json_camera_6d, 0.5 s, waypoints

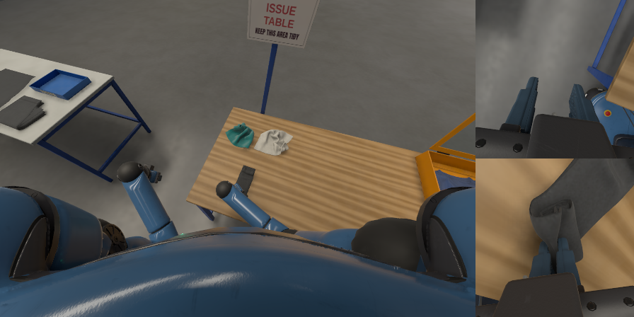R 5 203 880, 28 31 91, 78 -62 -2, 10. L -403 89 763, -15 18 97, 97 24 11, 42. Base. Head 0 60. Camera 898, 0 -50 -87
{"right": {"position": [0.005, 0.203, 0.880], "rotation": [-0.557, -0.719, 0.416, 0.784, -0.621, -0.024], "gripper": 0.010}, "left": {"position": [-0.403, 0.089, 0.763], "rotation": [0.210, -0.954, 0.214, 0.965, 0.237, 0.108], "gripper": 0.042}, "base": [0.000, 0.000, 0.000], "head": [0.001, 1.048]}

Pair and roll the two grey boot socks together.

{"right": {"position": [0.001, 0.217, 0.864], "rotation": [-0.575, -0.706, 0.412, 0.797, -0.598, 0.087], "gripper": 0.006}, "left": {"position": [-0.403, 0.089, 0.763], "rotation": [0.210, -0.954, 0.214, 0.965, 0.237, 0.108], "gripper": 0.042}, "base": [0.000, 0.000, 0.000], "head": [0.003, 1.046]}
